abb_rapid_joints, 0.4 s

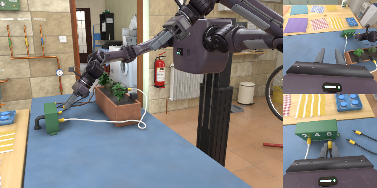R joints 69 13 -69 58 -46 -47 -77, 746 -45 897, 67 0 -74, 0 -100 0, 14. L joints 149 90 -110 125 -76 3 -66, 493 333 1180, 74 -19 -65, -25 -97 0, 34. Torso joints 696. Base. Camera 845 994 1222, -40 -87 -27, -91 42 0
T_ROB_R: MoveAbsJ [68.9,12.7,-68.6,58.1,-45.6,-46.8,-77.2], vmax, fine, tool0;
T_ROB_R: g_MoveTo 13.6;
T_ROB_L: MoveAbsJ [149.0,90.2,-110.0,124.5,-75.7,3.4,-65.8], vmax, fine, tool0;
T_ROB_L: g_MoveTo 34.3;
Set_torso [696.5];
Set_base [0.0,0.0,0.0];

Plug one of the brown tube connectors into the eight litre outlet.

T_ROB_R: MoveAbsJ [68.0,11.1,-71.9,53.8,-39.8,-44.4,-79.7], vmax, fine, tool0;
T_ROB_R: g_MoveTo 0.2;
Set_base [-0.1,0.1,0.0];
